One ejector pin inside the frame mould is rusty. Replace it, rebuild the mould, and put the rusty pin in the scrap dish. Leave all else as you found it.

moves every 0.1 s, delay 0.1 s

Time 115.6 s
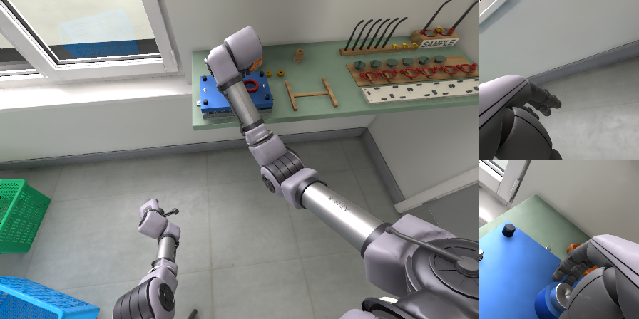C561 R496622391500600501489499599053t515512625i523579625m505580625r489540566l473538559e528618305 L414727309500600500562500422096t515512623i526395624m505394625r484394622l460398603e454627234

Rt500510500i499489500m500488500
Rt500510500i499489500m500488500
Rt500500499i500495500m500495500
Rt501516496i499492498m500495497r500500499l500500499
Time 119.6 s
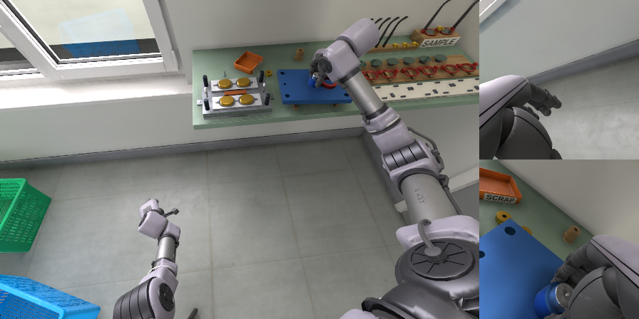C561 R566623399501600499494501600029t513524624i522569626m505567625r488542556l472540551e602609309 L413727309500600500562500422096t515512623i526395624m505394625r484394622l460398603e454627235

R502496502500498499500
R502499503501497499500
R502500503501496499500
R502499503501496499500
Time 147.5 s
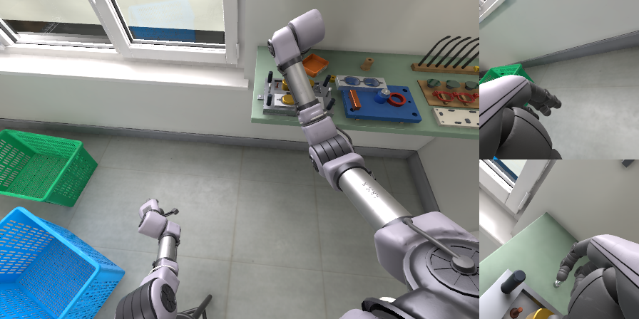C561 R540622407506600501503499600023t515521609i523572610m505543574r489540566l473537559e558615316 L414726309500600500562500422096t515512623i526395624m505394625r484394622l460398603e454628234

R492509495500503500500i499495500
R495509496499503500500t501500500i500499500
R497508498t501500498i500493497m500500499r500500499l500500499
R498507499t500494500i500499500m500501500r500499500l500500501
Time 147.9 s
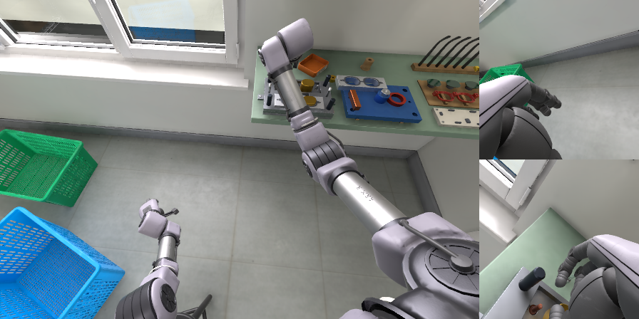C561 R537626405507600500509500600010t515530609i523565610m505543574r489540566l473537559e555618314 L414726309500600500562500422096t515512623i526395624m505394625r484394622l460398603e454628234

R498505499t500499500i500498501m500500501l500500501
R499504500t500501500i500501501m500500501r500500501l500500501
Rt501511496i499491496m500500498r500501498l500500498
Rt500501500i500499500m500500499r500501500l500500499
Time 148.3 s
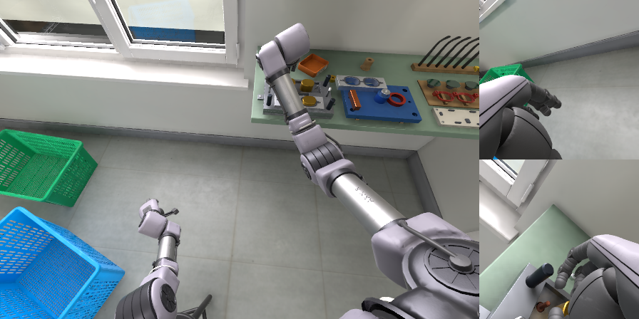C561 R536628405507600499509500600011t516527608i522563610m505544575r489540566l473537560e554619314 L414726309500600500562500422096t515512623i526395624m505394625r484394622l460398603e454628234

Rt500502500i500499500
Rt499497502i500505502m500500501l500500501
R500501500i500503501
R500506500
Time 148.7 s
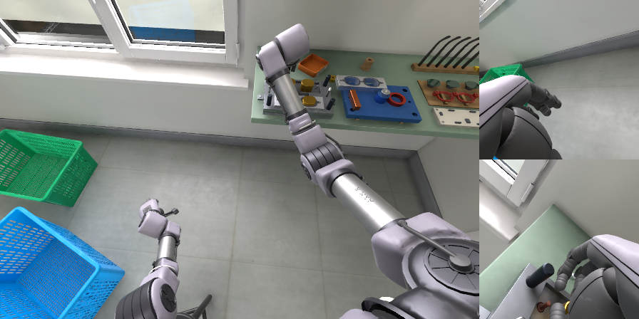C561 R536628405507600499509500600006t516531608i522560609m505544574r489541566l473537559e554619314 L414726309500600500562500422096t515512623i526395624m505394625r484394622l460398603e454628234

R501512500500501500500
R501514499
R501512499
R500507500
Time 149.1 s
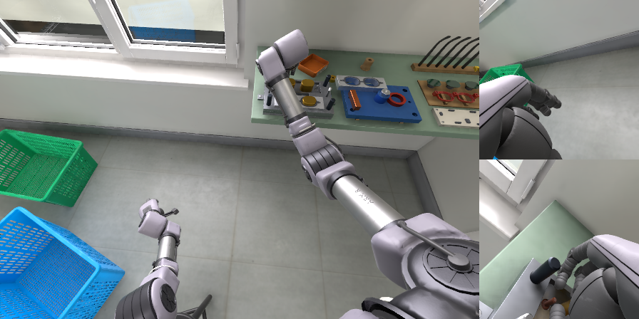C561 R536633405507600499510500600008t515530608i522563610m505544574r489541566l473537560e555621312 L414726309500600500562500422096t515512623i526395624m505394625r484394622l460398603e454628234

hold
hold
hold
Rt500503500i500498500
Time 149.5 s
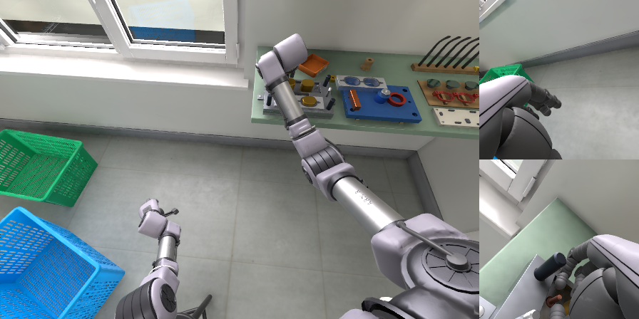C561 R536634405507600499510500600008t515530608i522563610m505544574r489541566l473537560e555622312 L414726309500600500562500422096t515512623i526395624m505394625r484394622l460398603e454628234

R500500500500501500500t500506500i499495500
hold
R500500500500499500500i499495500
Rt500502500i499495500
Rt500502500i499495500
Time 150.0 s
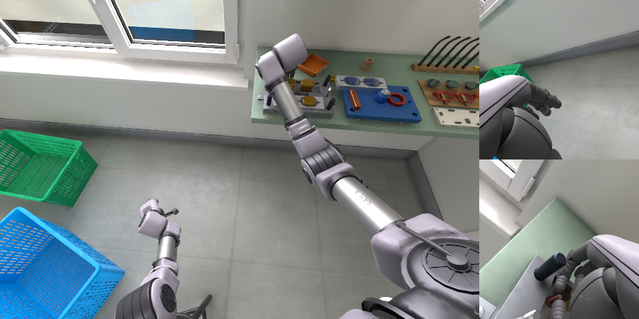C561 R536634405507600499510500600000t515535608i522558610m505544574r489541566l473537560e555622312 L413726309500600500562500422096t515512623i526395624m505394625r484394622l460398603e454628234

Rt500503500i499495500
Rt500499500i500499500
R500499500t501502498i500498498m500500499r500500499l500500499
R500495500t501505497i500496496m500500497r500500497l500500497
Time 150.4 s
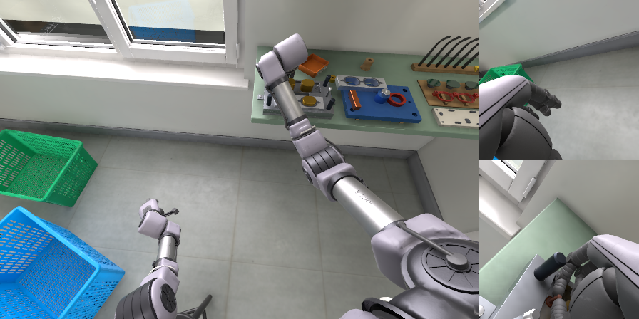C561 R536634405507600499509500600000t515536609i521553610m505544574r489541566l473537560e556622312 L414726309500600500562500422096t515512623i526395624m505394625r484394622l460398603e454628234

R500489500t501506497i499495496
R501482501m500500497r500500497
R502476503t501506498i499494498m500500497r500500497l500500498
R510475508501500500500m500500497l500500498
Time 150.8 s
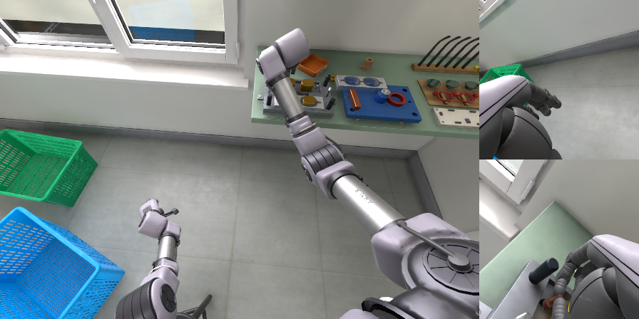C561 R536630405507600499509500600000t515537607i521553609m505544571r489541563l473537557e555620313 L414726309500600500562500422096t515512623i526395624m505394625r484394622l460398603e454628234

R519478516502500500500m500500497r500500497l500500498
R528490524503500499500i500494496m500500497r500501497l500500498
R534502528503500499500
R535513529503500500500t502506497m500500497r500501497l500501498
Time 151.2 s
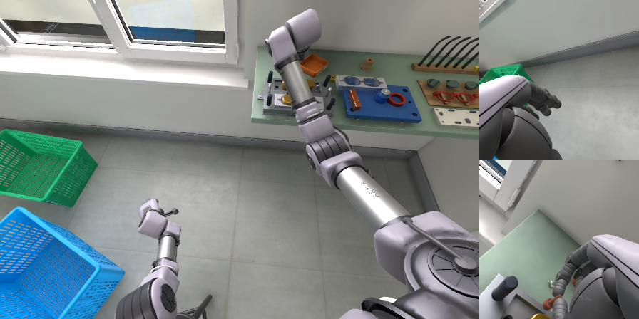C561 R544621412507600502509497600000t515537608i521552610m505544567r488541559l473537555e558613318 L414726309500600500562500422096t515512623i526395624m505394625r484394622l460398603e454628234

R532522527504501500500
R524528520
R515530512502500500500m500501498r500501499l500501498
R506524505
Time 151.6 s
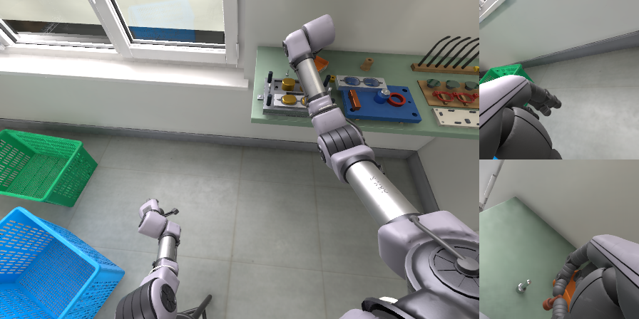C561 R558630423507600505510494599000t515537608i521552609m505544564r488542557l473538553e564609320 L414726309500600500562500422096t515512623i526395624m505394625r484394622l460398603e454628234

R502516501
R500507500
R499502500
hold
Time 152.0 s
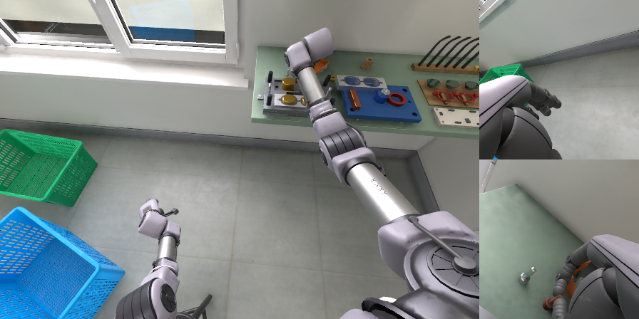C561 R559637424507600506510493599000t515537608i521552609m505545563r488543556l472539551e565611319 L414726309500600500562500422096t515512623i526395624m505394625r484394622l460398603e454628234

hold
Rt502505498i500496498l500501500
R500500500500501500500t501502499i500498499
Rt500499500i500501500l500499500
R500500500500499500500l500499500
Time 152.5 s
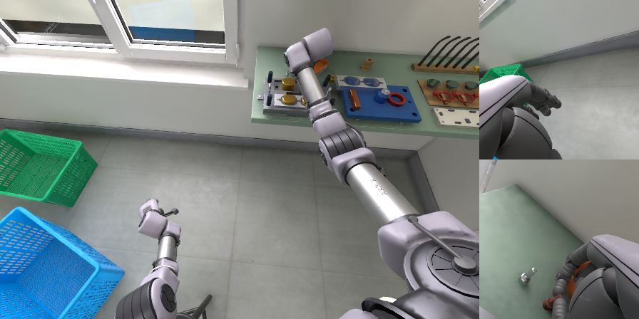C561 R559637424507600507510493599000t515537608i521553609m505545563r488543556l472540551e565611319 L414726309500600500562500422096t515512623i526395624m505394625r484394622l460398603e454628234

Rt500499500i500501500
R500499500t500499500i500501500
R500493500t500497500i500503500
R498487501t501492500i501509500m500499503r500499503l500500502
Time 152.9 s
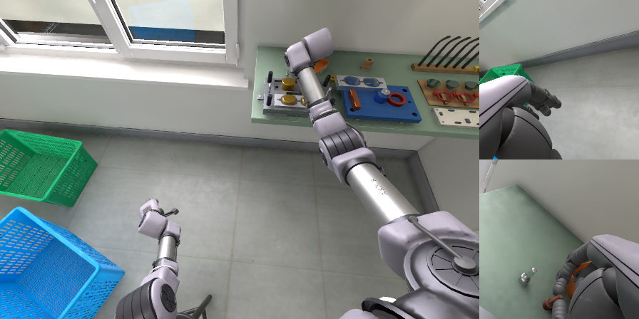C561 R559637424507600507510493599000t514536608i521554610m505545563r488543556l473539551e565611319 L414726309500600500562500422096t515512623i526395624m505394625r484394622l460398603e454628234

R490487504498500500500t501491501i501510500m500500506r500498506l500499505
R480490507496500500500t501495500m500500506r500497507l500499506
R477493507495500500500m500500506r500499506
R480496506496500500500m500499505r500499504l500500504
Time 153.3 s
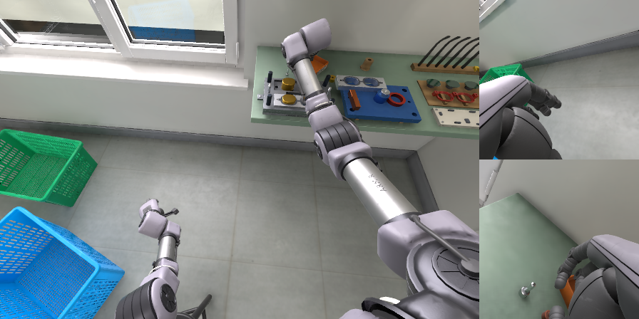C561 R555632426507600504510496599012t515528609i522564610m505545568r489541561l473538555e559606322 L414727309500600500562500422096t515512623i526395624m505394625r484394622l460398603e454628234

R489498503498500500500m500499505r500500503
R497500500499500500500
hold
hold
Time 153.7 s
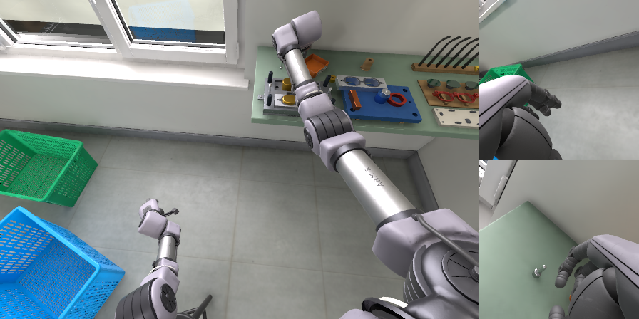C561 R549631427507600499510500600011t515528608i522565610m505543574r489540566l473538559e552599324 L414726309500600500562500422096t515512623i526395624m505394625r484394622l460398603e454628234

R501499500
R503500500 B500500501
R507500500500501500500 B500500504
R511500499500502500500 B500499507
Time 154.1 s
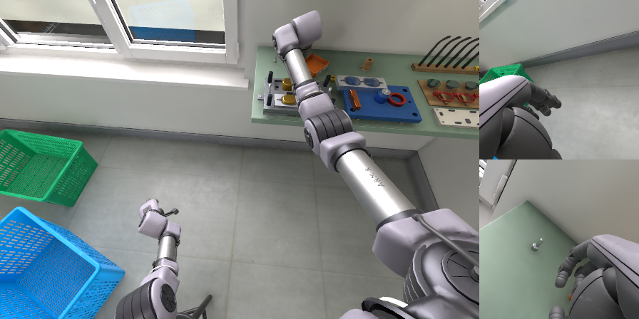C561 R550631427507600499510500600011t515528608i522565610m505543574r489540566l473538559e553600324 L414726309500600500562500422096t515512623i526395624m505394625r484394622l460398603e454628234

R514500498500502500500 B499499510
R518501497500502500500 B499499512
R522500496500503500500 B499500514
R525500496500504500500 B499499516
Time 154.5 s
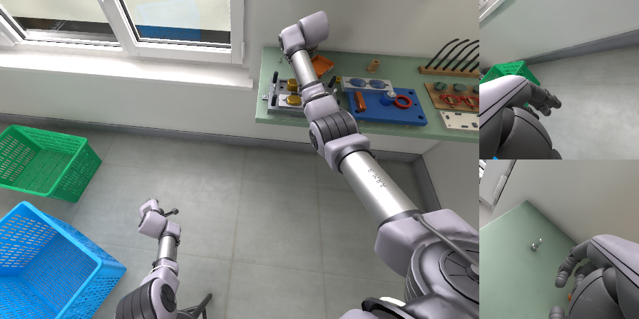C561 R556631426507600499513500599011t515528608i522565610m505543574r489540566l473538559e557601324 L414726309500600500562500422096t515512623i526395624m505394625r484394622l460398603e454628234

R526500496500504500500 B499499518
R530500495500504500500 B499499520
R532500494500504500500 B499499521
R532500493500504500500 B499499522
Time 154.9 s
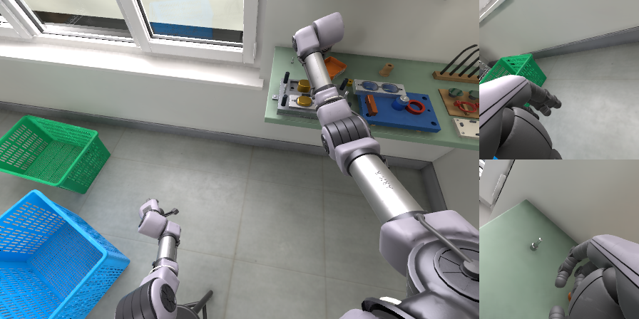C561 R568631424507600499519500598011t515528608i522565610m505543574r489540566l473538559e566604322 L414726309500600500562500422096t515512623i526395624m505394625r484394622l460398603e454628234

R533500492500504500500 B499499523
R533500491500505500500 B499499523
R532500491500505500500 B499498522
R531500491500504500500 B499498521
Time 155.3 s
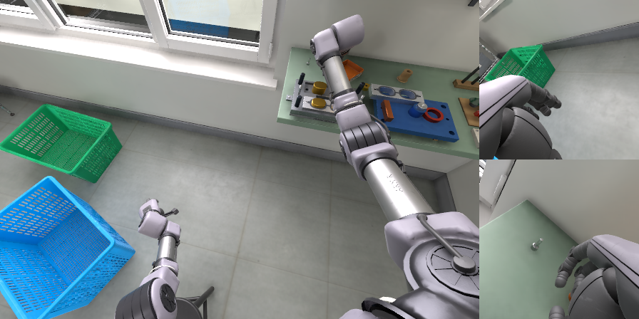C561 R583631421507600499525500597011t515528608i522565610m505543574r489540566l473538559e578607320 L413726309500600500562500422096t515512623i526395624m505394625r484394622l460398603e454628234

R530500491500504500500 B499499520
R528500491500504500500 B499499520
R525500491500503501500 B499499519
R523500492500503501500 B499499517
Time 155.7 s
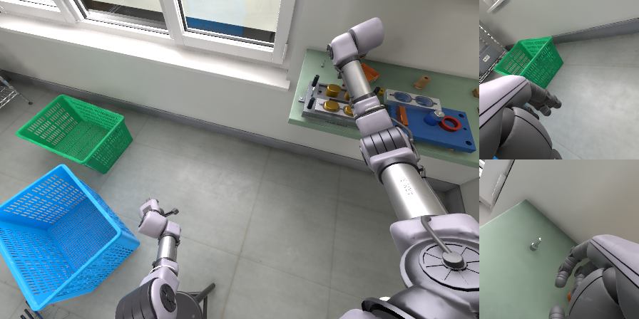C561 R596631417507600498531499595011t515528608i522565610m505543574r489540566l473538559e590607316 L414726309500600500562500422096t515512623i526395624m505394625r484394622l460398603e454627234

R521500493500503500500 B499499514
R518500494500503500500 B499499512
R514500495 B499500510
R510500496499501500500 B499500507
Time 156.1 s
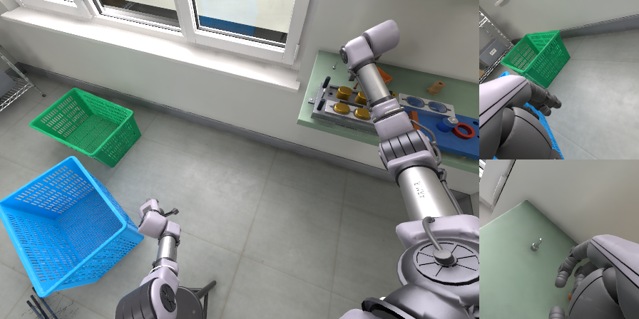C561 R605631414506600498536499593011t515528608i522565610m505543574r489540566l473538559e600605313 L414726309500600500562500422096t515512623i526395624m505394625r484394622l460398603e454627234

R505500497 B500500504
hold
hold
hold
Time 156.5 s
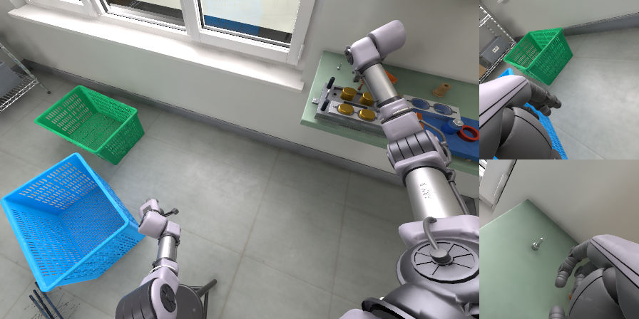C561 R608631412506600497537500593011t515528608i522565610m505543574r489540566l473538559e603604312 L414726309500600500562500422096t515512623i526395624m505394625r484394622l460398603e454628234

hold
R499499507
R498498516
R496499524
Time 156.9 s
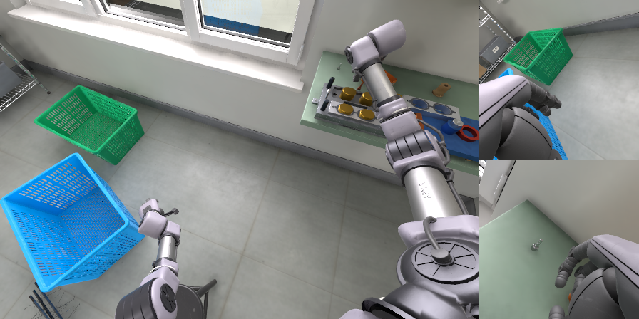C561 R608631414506600497537500593011t515528608i522565610m505543574r489540566l473538559e601604313 L414727309500600500562500422096t515512623i526395624m505394625r484394622l460398603e454628234

R494500529
R494501524
R496502516
R499502508
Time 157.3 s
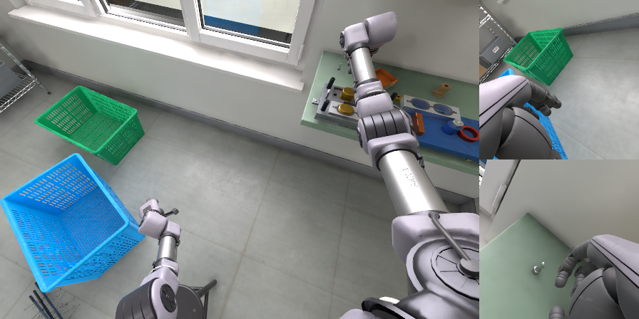C561 R606631424505600497536501593011t515528608i522565610m505543574r489540566l473538559e582596323 L413726310500600500562500422096t515512623i526395624m505394625r484394622l460398603e455628234

hold
hold
hold
R499499503502498499500
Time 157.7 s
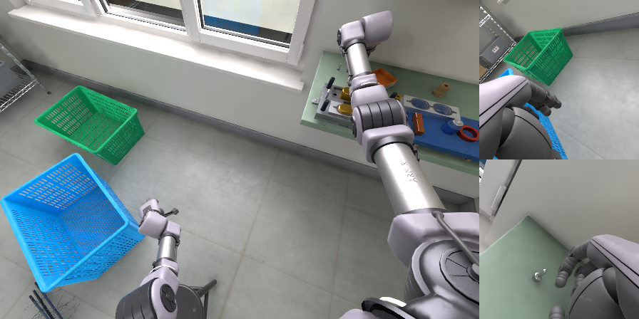C561 R605631426506600497536500593011t515528608i522565610m505543574r489540566l473538559e578593325 L414727309500600500562500422096t515512623i526395624m505394625r484394622l460398603e454628234

R498498507504497499500
R498499511507496498500
R497499515509494497500
R497500515509493497500
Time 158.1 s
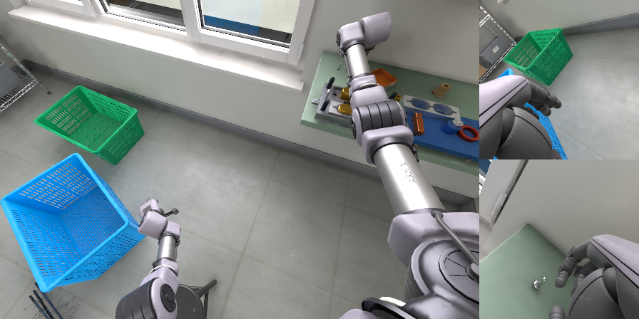C561 R605630429508600504532494594011t515528608i522565610m505543574r489540566l473538559e578594325 L414726309500600500562500422096t515512623i526395624m505394625r484394622l460398603e454628234

R497500515509494497500
R498501512507496498500
R499501508505497499500
hold
